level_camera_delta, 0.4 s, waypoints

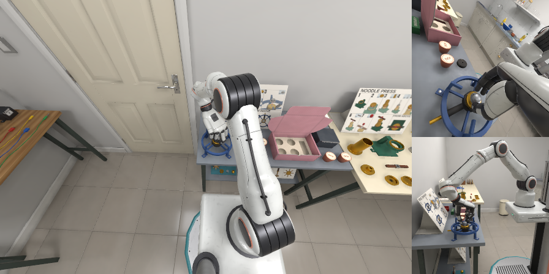R 72 725 520, 2 100 -4, 60 -4 -80, 32, tips 22 39 176, 34 91 178, 9 92 178, -14 58 86, -30 55 78. Base. Camera 829, 0 81 58, 100 0 0

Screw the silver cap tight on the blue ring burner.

R499500502501403498498t500502500i500500500m500500499r500500507l501500506 B500500500
